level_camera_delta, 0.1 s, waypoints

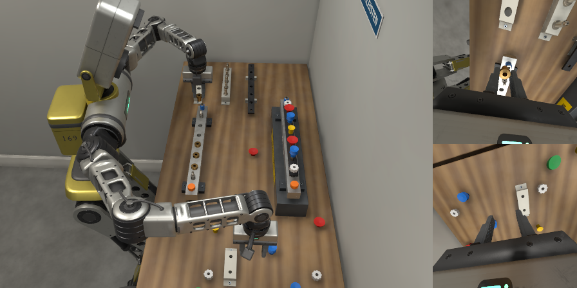R 84 981 561, 0 100 0, -100 0 6, 46. L -85 995 1267, 0 100 0, 100 0 -7, 22. Base. Camera 1113, -1 71 70, 100 2 0

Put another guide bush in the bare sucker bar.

R500500500 L501495470499502500478 B499500500
